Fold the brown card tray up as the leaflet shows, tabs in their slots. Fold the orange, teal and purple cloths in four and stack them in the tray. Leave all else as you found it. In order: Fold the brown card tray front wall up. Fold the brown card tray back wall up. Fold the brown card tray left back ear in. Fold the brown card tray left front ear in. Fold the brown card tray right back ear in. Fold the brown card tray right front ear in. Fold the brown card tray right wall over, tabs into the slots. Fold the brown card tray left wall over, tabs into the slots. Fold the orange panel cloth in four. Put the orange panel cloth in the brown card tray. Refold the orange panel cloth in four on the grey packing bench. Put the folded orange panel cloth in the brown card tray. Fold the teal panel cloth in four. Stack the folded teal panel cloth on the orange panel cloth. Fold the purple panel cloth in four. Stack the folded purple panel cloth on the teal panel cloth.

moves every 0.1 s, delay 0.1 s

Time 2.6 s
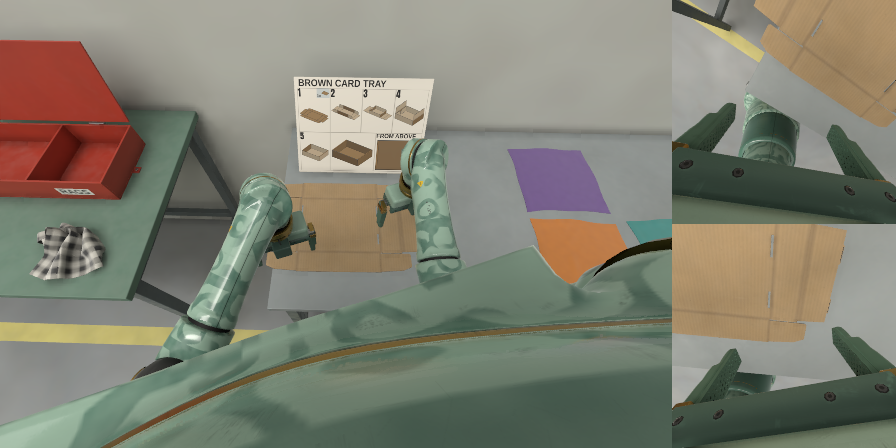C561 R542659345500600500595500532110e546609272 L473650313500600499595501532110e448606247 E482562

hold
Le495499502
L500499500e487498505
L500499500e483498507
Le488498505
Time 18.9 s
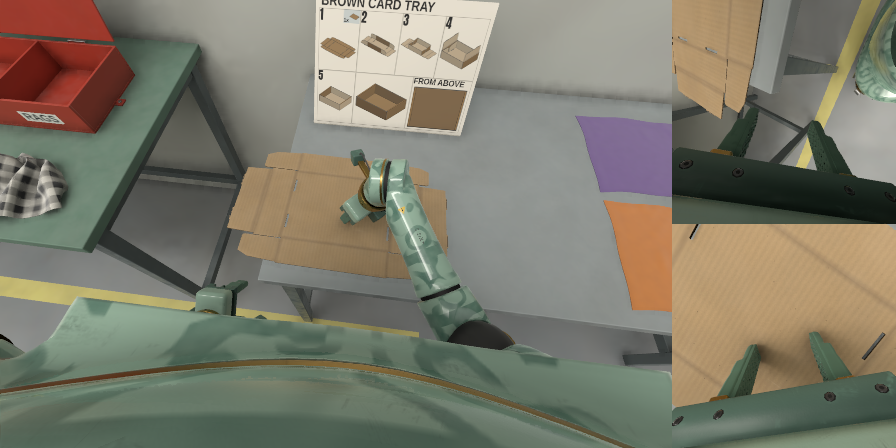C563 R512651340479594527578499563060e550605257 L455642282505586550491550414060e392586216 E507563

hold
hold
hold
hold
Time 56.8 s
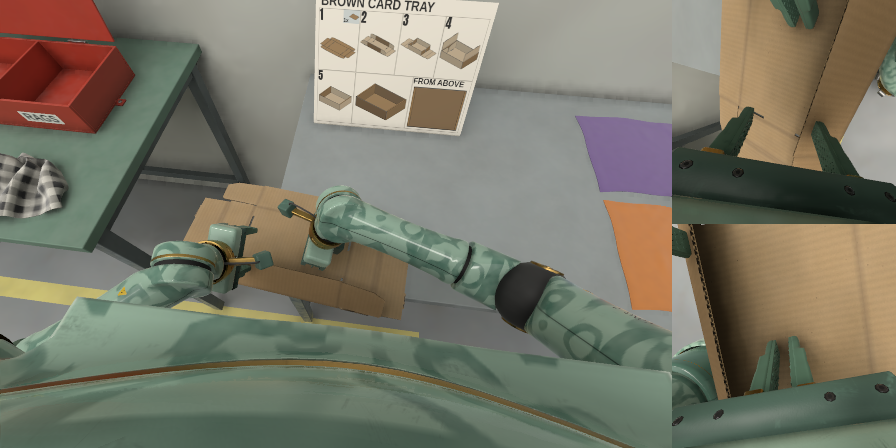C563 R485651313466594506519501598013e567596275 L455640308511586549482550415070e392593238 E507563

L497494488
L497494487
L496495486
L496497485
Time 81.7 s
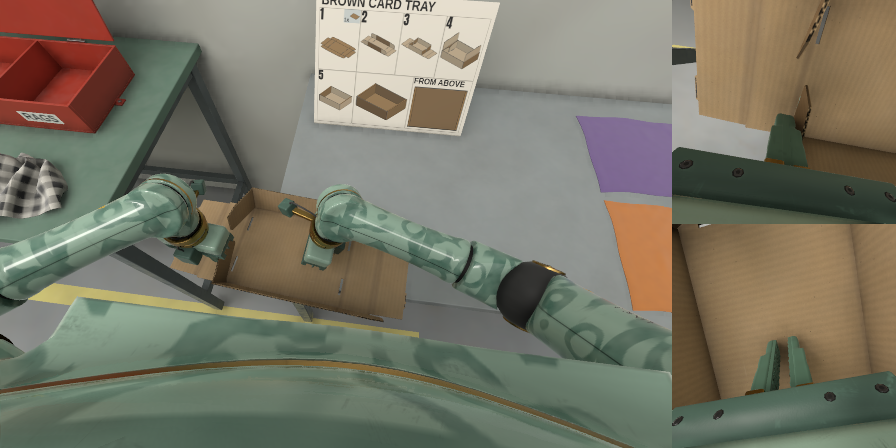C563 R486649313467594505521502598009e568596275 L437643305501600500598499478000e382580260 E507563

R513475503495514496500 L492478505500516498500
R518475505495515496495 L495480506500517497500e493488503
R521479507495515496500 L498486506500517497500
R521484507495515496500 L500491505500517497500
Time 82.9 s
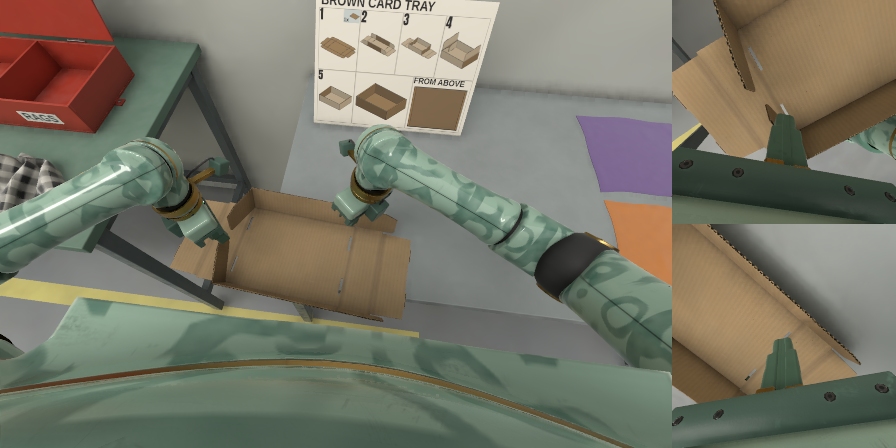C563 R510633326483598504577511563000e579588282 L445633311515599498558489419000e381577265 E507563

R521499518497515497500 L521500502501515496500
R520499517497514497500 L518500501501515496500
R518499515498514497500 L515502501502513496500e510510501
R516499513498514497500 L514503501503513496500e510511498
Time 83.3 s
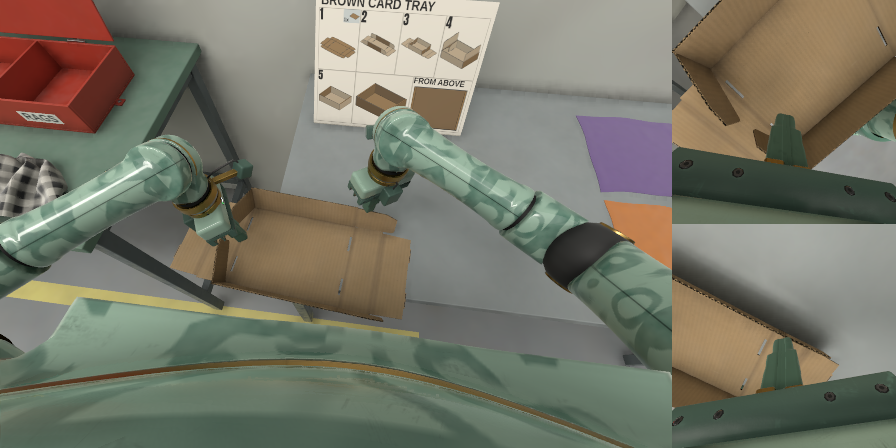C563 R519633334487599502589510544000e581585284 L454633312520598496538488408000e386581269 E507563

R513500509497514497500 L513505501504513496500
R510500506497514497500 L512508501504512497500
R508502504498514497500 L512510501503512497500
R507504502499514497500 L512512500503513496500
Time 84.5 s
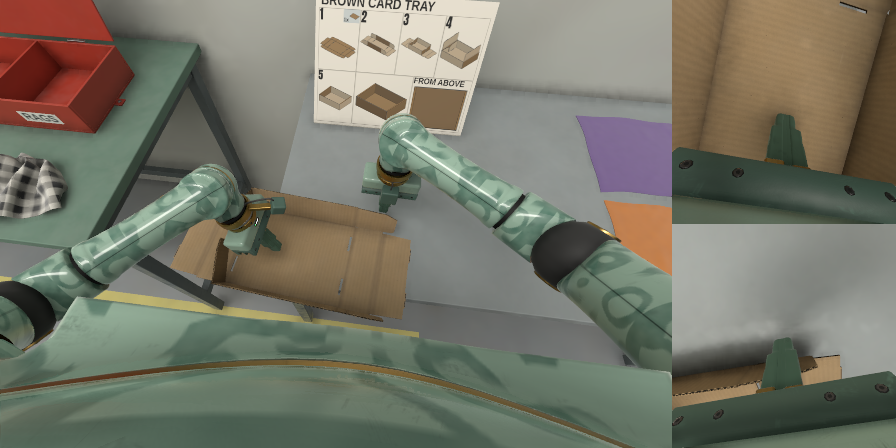C563 R528644339500600499598500482000e578586285 L468650313534594493481500402000e398593266 E507563

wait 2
R500500500
hold
L500499499
hold
L501499499
hold
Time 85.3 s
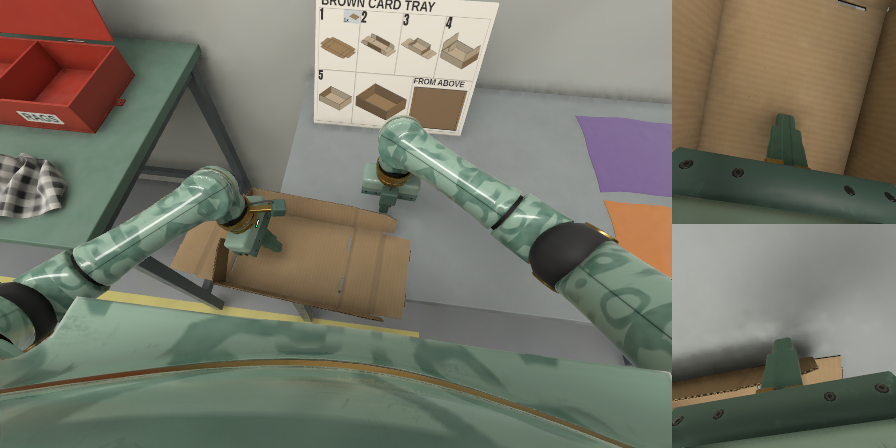C563 R529644339500600499598500481000e577586285 L468650313534594493480500402000e398593266 E507563

hold
hold
L500501499
L500504499
L500506500
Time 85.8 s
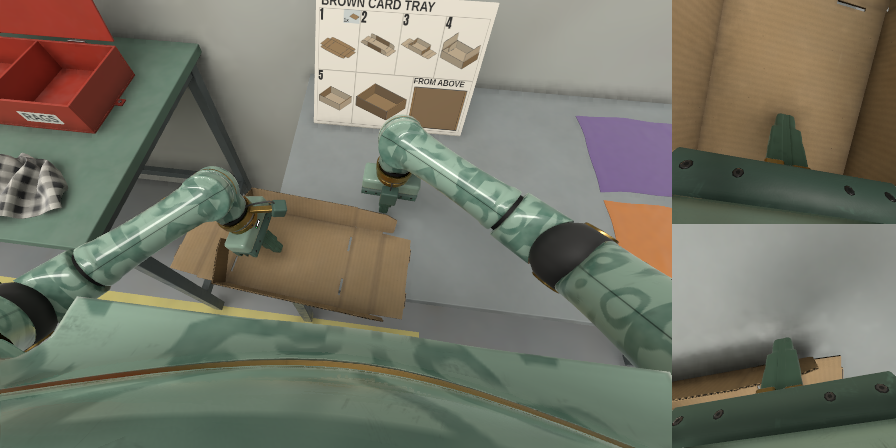C563 R529644339500600499598500481000e577586285 L468651313534594493480500402000e398594266 E507563

L500507500
L500507500
L500506500
L499508500
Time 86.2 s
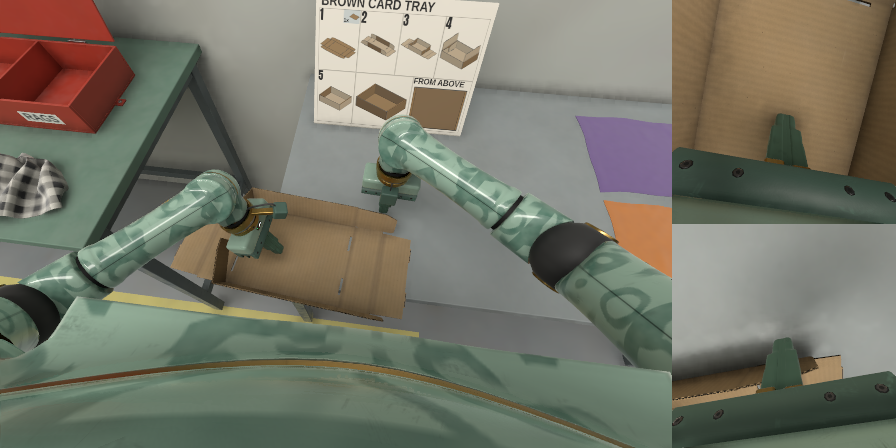C563 R529644339500600499598500481000e577586285 L468653313534594493480500402000e399594266 E507563

hold
hold
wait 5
R496498490500501500500
R493496479501502501500
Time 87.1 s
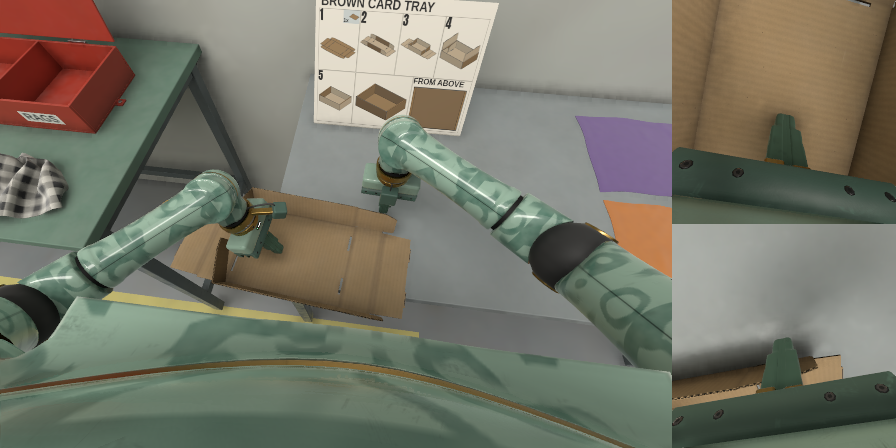C563 R529644339500600499598500481000e577586285 L468653313534594493480500402000e399594266 E507563

R494497477
R496499480500500500500
R495500481
R493500482
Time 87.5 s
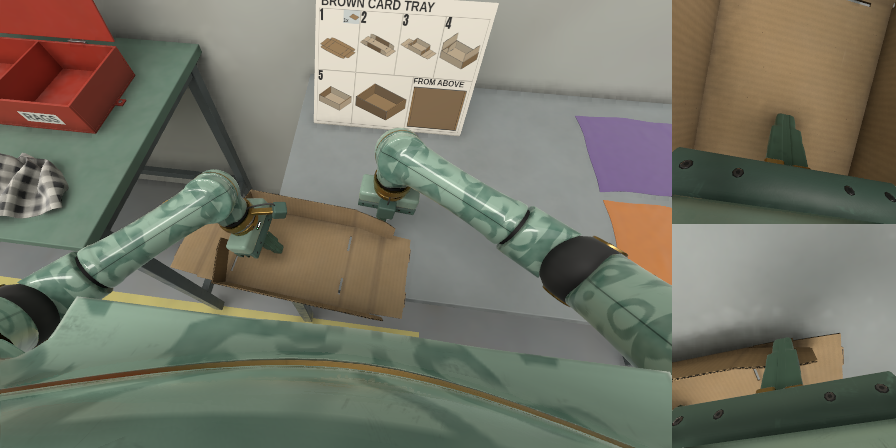C563 R526643330499600501598501479000e581589281 L468653313534594493480500402000e399594266 E507563

R491500483
R489500485
R485500488
R482500491
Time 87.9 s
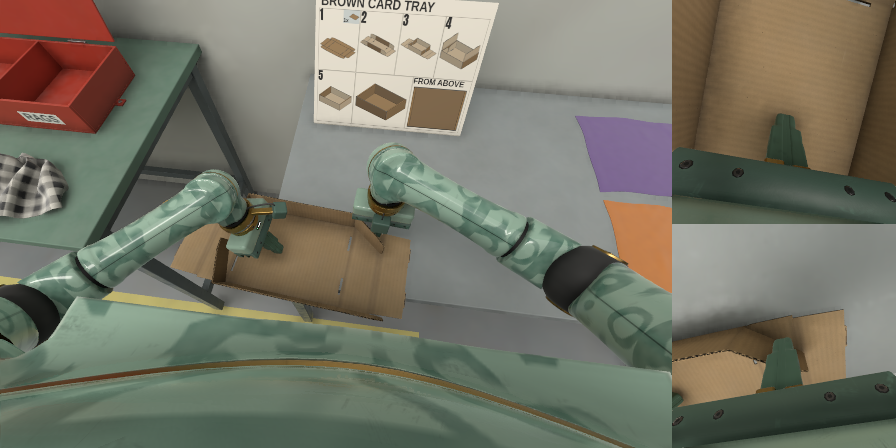C563 R523643322500600501598501479000e581590279 L468653313534594493480500402000e399594266 E507563

R481500496
R480500500
R480500503
R482500506
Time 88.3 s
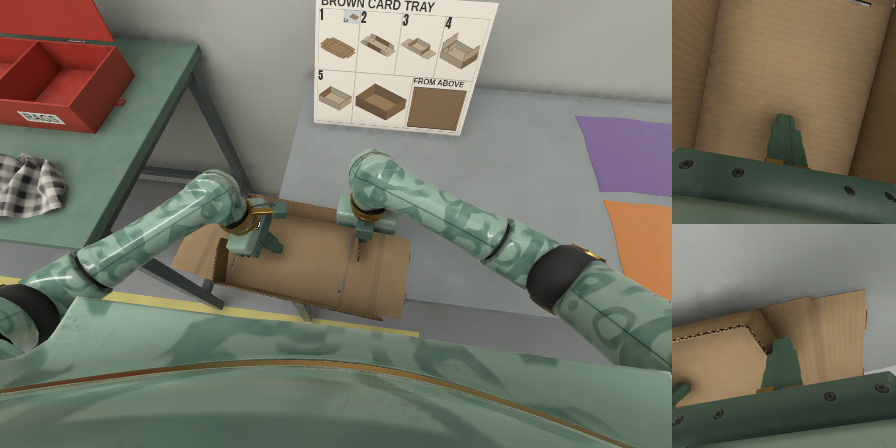C563 R515643320500600500598500480000e576591280 L468653313534594493480500402000e399594266 E507563

R484500508
R485500510
R486500511
R488499511
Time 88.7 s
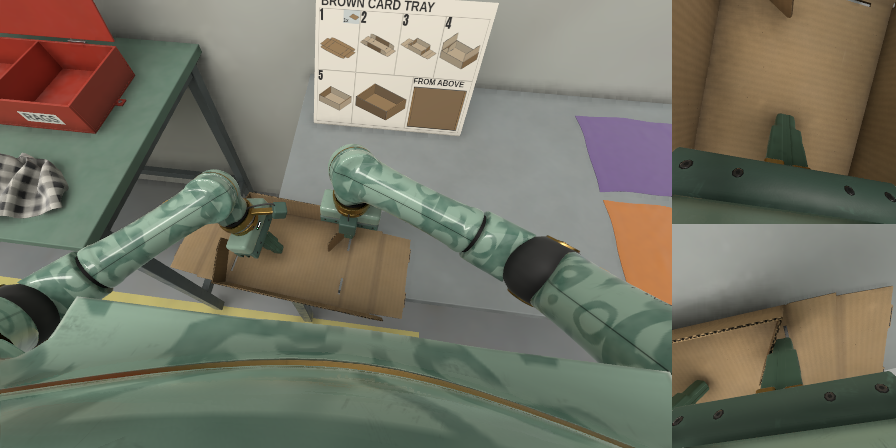C563 R507643323500600500598500479000e568590283 L468653313534594493480500402000e399594266 E507563

R491499510
R493500509
R495500508
R495500507
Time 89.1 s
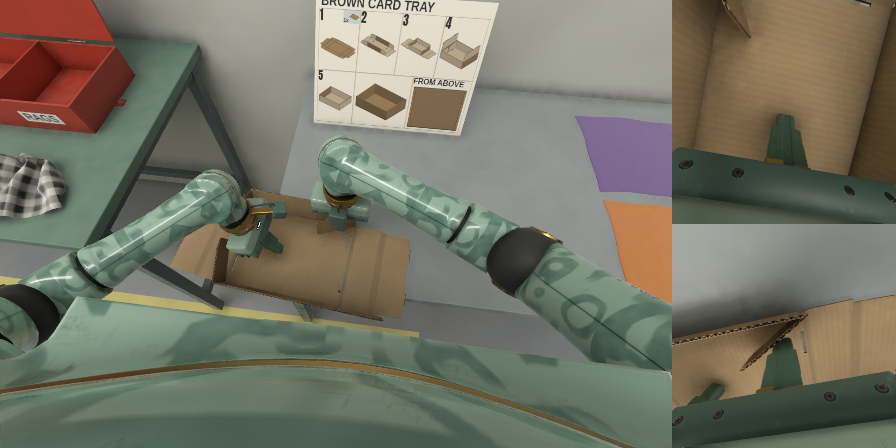C563 R503643327500600500598500480000e563588285 L468653313534594493480500402000e399594266 E507563

hold
R499500502
hold
hold
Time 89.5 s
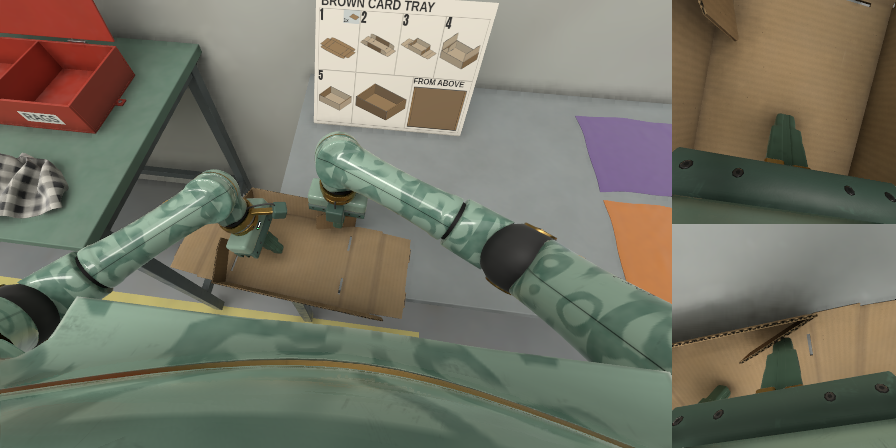C563 R502643328500600500598500480000e561588286 L468653313534594493480500402000e399594266 E507563

hold
hold
hold
hold
hold
hold
hold
hold
L499508499
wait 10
R503500496
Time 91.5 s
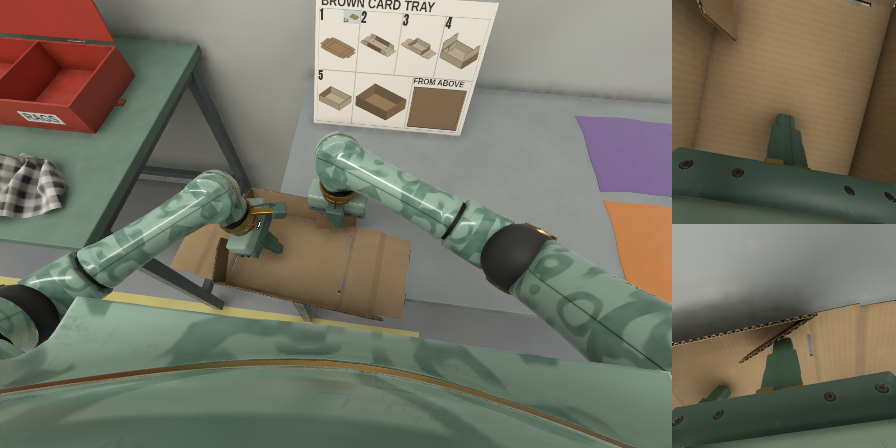C563 R502643328500600500598500480000e561588286 L468653313534594494480500402000e399594266 E507563

R507500490
R511501487
R513501487
R515501489
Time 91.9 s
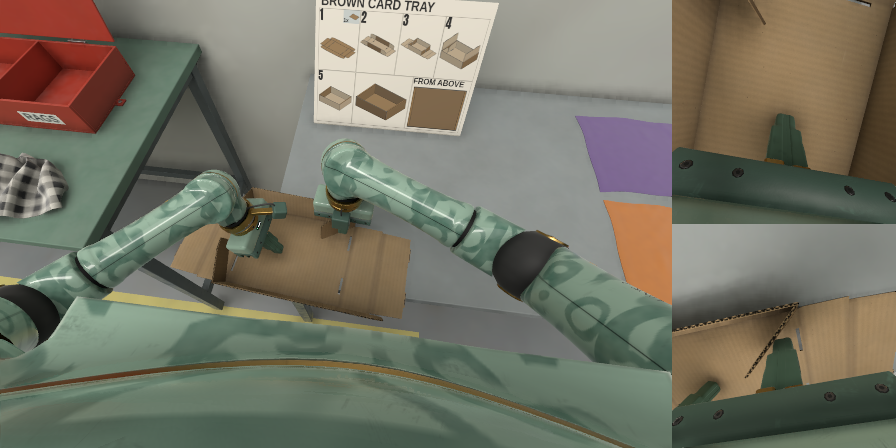C563 R506643324499600500598501480000e565589284 L468653313534594494480500402000e399594266 E507563

R516500491
R517500494
R518501496
R518500489498500502500
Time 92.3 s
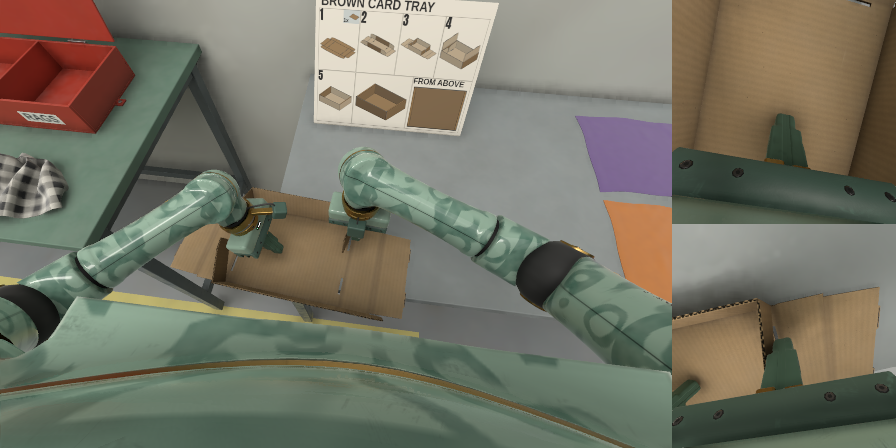C563 R513643321499600501598501480000e573591281 L468653313534594494480500402000e399594266 E507563

R516499480498500504500
R515500475498500504500
R514500474497500504500
R514500472497500505500
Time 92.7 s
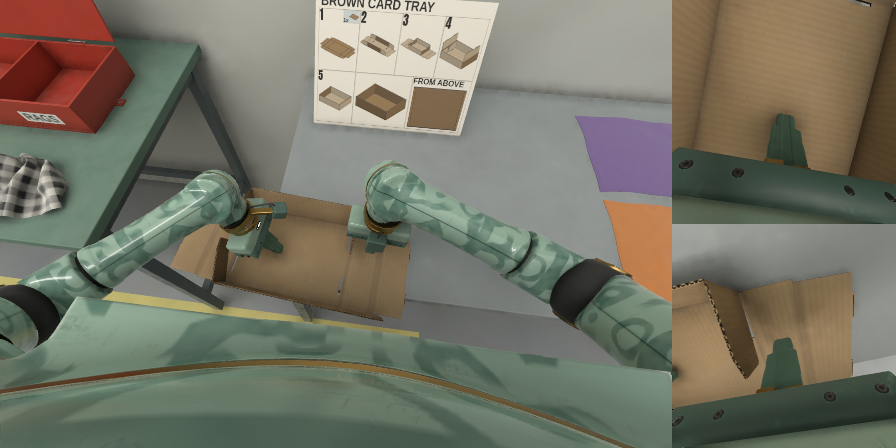C563 R520643312494600498598505480000e584592275 L468653313534594494480500402000e398594266 E507563

R514500470497500505500
R513500468497500504500
R513500466497500504500
R512500466497500504500e522502472
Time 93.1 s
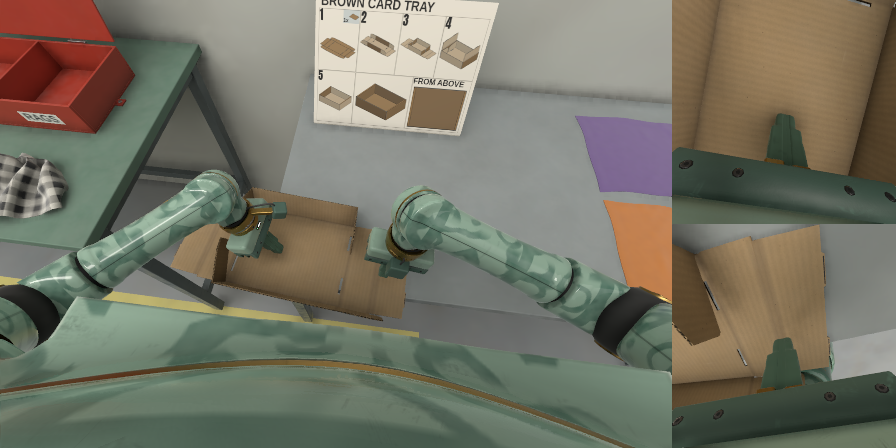C563 R526643298487599495597512479000e595593266 L468653313534594494480500402000e398594266 E507563

R510500466497500504500
R506500467497500504500
R502500469498500504500
R497500470498500504500
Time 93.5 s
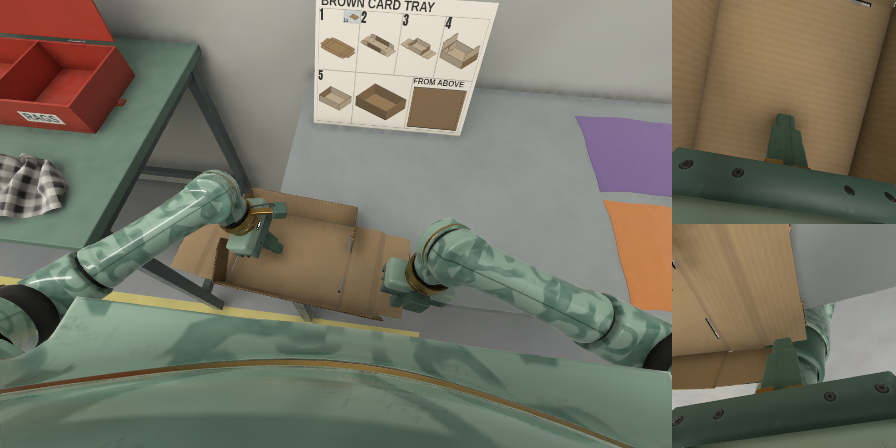C563 R530643283481598492596517479000e604594255 L468653313534594494480500402000e398594266 E507563

R494500470497500504500
R494499475497500504500
R492499481498500504500
R487500491499500503500
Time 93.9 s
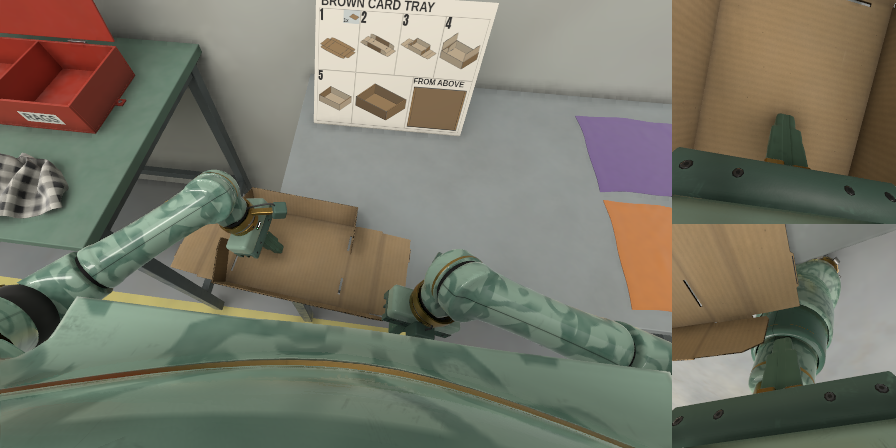C563 R528643272475596489595522478000e607594247 L468653313534594494480501402000e399594266 E507563

R481501499499500503500
R473501503499500502500
R468500505499500501500
R477500512499500501500
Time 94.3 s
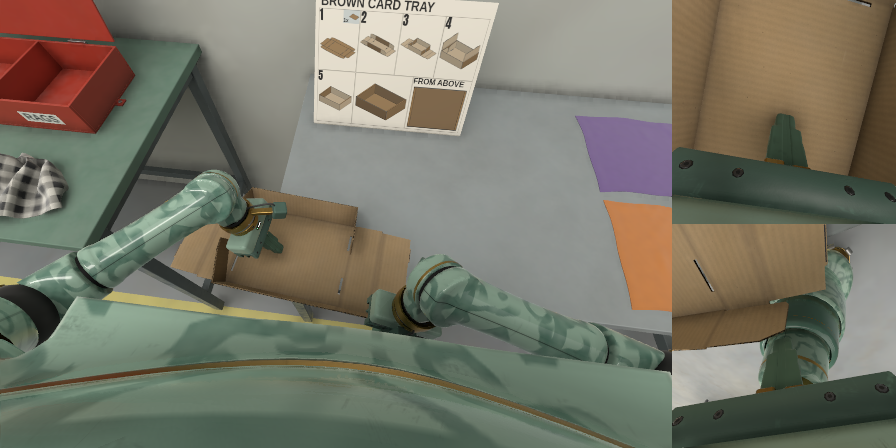C563 R518643271471595487594526478000e602597247 L468653313534594494480500402000e398594266 E507563

R492500518
R501500520501500499500
R504500520502500497500
R504500521502500496500
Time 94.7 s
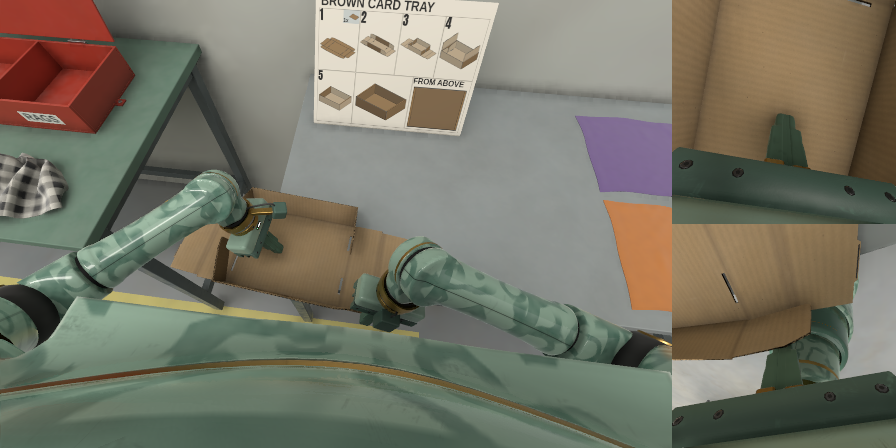C563 R515643278472595488594525478000e596599253 L468653313534594494480501402000e398594266 E507563

R502501521502500496500e493500511
R499501520501500497500e490500511
R496500520501500497500e489500513
R492500518502500496500
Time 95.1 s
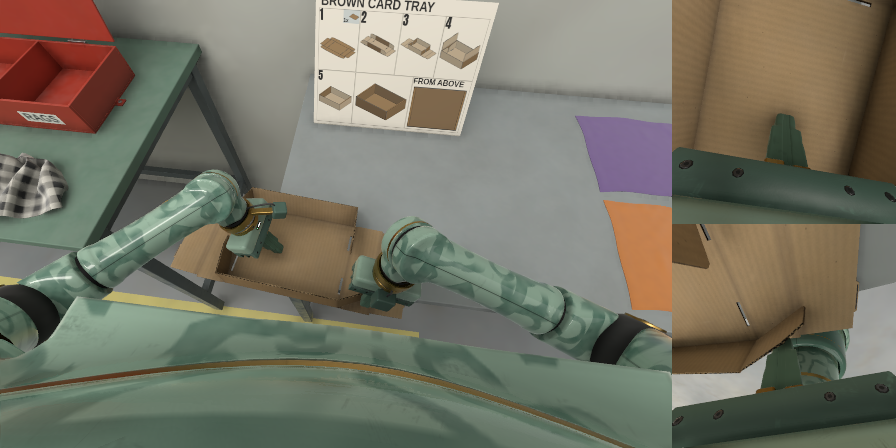C563 R515643286477597489596520478000e593598259 L468653313534594494480501402000e398594266 E507563

R488500516502500496500 L499509499
R484500513502500497500
R482500510502500497500
R481500506502500496500
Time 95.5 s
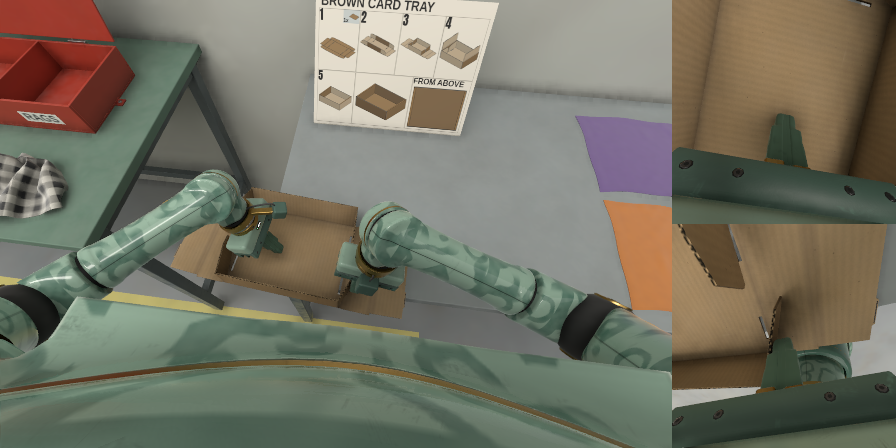C563 R510643292482598492596516479000e586598265 L468653313534594494480501402000e398594266 E507563

R481500503502500497500
R482500501502500497500 L499508499
R483500499501500497500
R484500497501500497500
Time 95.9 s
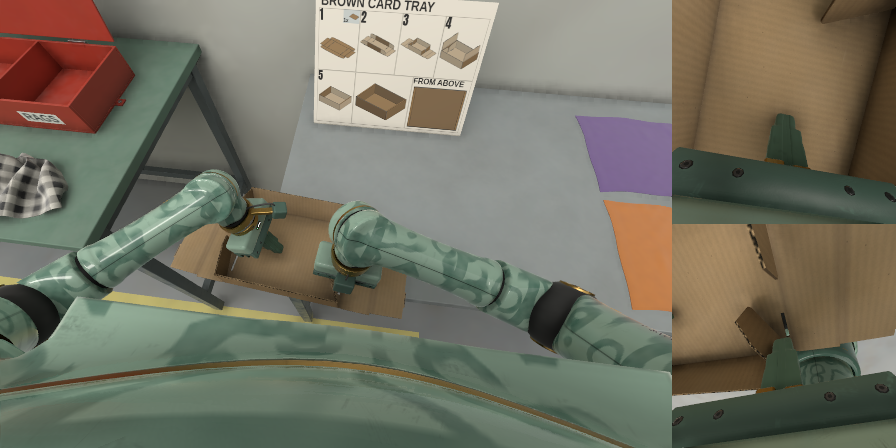C563 R502643293488599495597511479000e577599269 L468653313534594494480500402000e398594266 E507563

R486499496502500497500
R488499496502500497500
R490500496501500497500
R492500496501500498500
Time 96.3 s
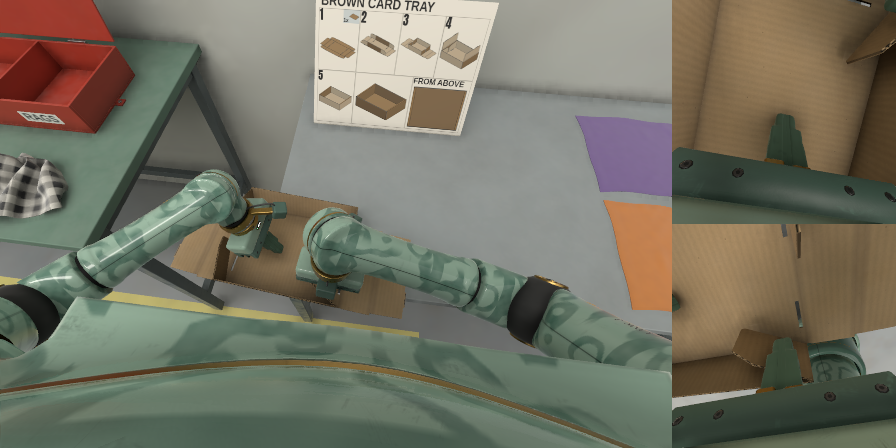C563 R496643291493600497598507480000e570599271 L468653313534594494480500402000e398594266 E507563

R493500496
hold
R498500500
hold
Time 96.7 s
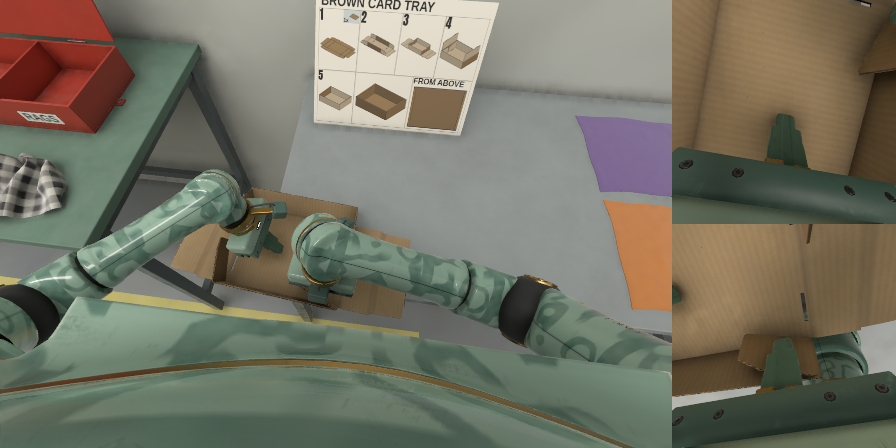C563 R494643290494600498598505480000e567599271 L468653313534594494480500402000e399594266 E507563

hold
R505500504
R511500507
R516501508
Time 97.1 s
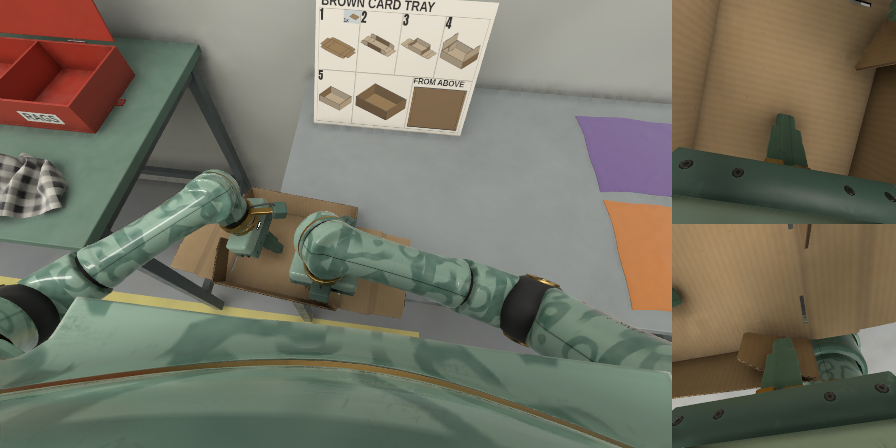C563 R495643291494600498598506480000e567599271 L468653313534594494480500402000e399594266 E507563

R518501507
R518500505
R518500502
R518500498
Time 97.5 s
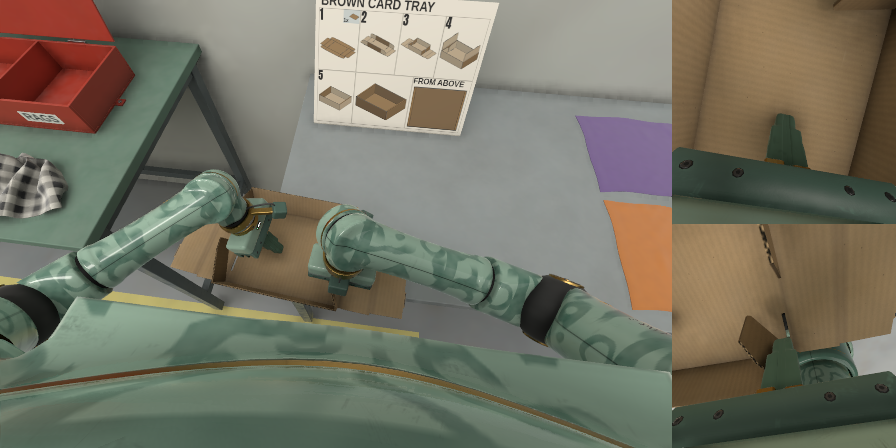C563 R503643293494600498598506480000e574598271 L468653313534594494480500402000e399594266 E507563

R519501496
R522501495501500502500
R525501494502500505500e531501478
R526501494503500506500
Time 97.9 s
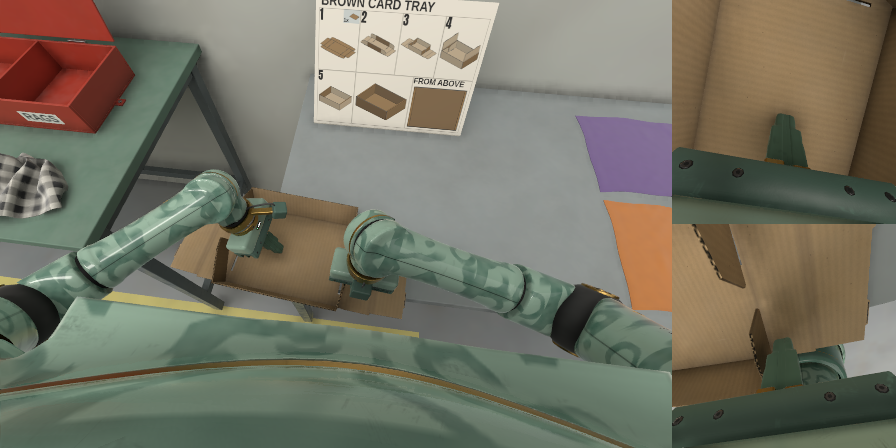C563 R512643291491600499598509480000e583598268 L468653313534594493480500402000e399594266 E507563

R525502494503501506500
R523502494502501507500
R522502494502500507500
R520503493502500508500
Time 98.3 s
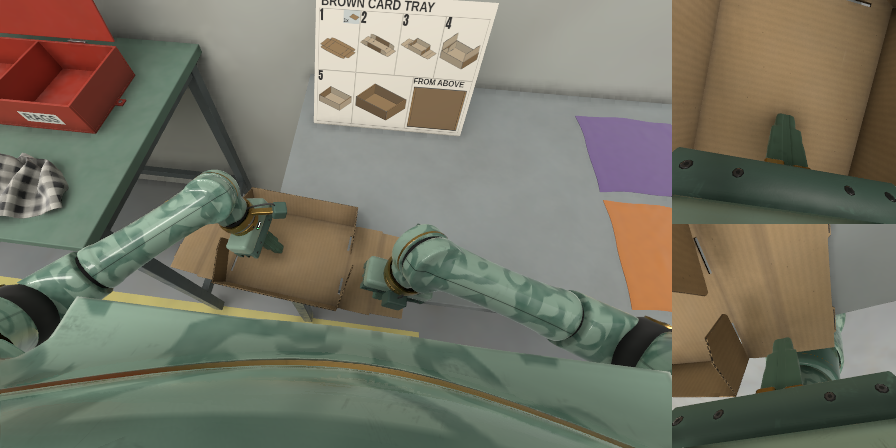C563 R523644289481598503596519480000e598596257 L468653313534594494480500402000e399594266 E507563

R518504493502500509500
R518504492502500510500
R517505492502500510500
R516506492502501510500
